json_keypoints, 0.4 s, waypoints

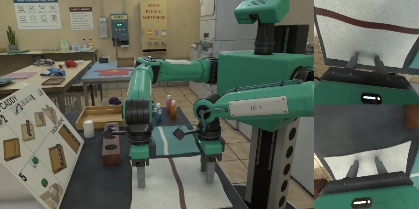R 684 27 20, 0 0 -100, -52 -86 1, 50. L 515 130 21, -1 0 -100, -52 -86 0, 50. Base. Camera 1000 557 443, -56 -77 -30, -81 59 -2
{"right": {"points": [684.8, 27.8, 140.4, 702.4, 57.4, 20.2, 666.2, -2.6, 20.6]}, "left": {"points": [516.2, 130.1, 140.8, 497.2, 100.5, 20.8, 533.5, 160.4, 20.8]}, "base": [0.0, 0.0, 0.000]}

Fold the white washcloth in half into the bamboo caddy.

{"right": {"points": [686.8, 29.2, 138.2, 704.3, 58.9, 18.0, 668.2, -1.1, 18.4]}, "left": {"points": [517.2, 130.7, 139.5, 498.2, 101.0, 19.5, 534.5, 160.9, 19.4]}, "base": [0.1, 0.0, 0.000]}
